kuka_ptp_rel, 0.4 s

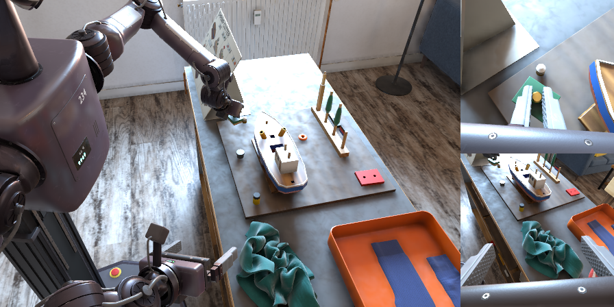R joints -14 64 27 132 -64 19 -136, 407 -177 321, 34 79 -52, 94 -21 28, 110. L joints 91 83 -122 110 -62 -50 1, 395 528 100, 25 59 -77, 92 -39 0, 13. Torso joints 766. Base. Camera 505 -553 945, -8 71 -69, 99 11 -1

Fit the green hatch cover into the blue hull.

R: PTP_REL {A1 0.05, A2 0.05, A3 -0.09, A4 -0.06, A5 0.05, A6 0.01, A7 -0.01}
L: PTP_REL {A1 1.36, A2 8.44, A3 2.13, A4 7.23, A5 13.22, A6 0.34, A7 -27.54}
L: GRIP(0.4)
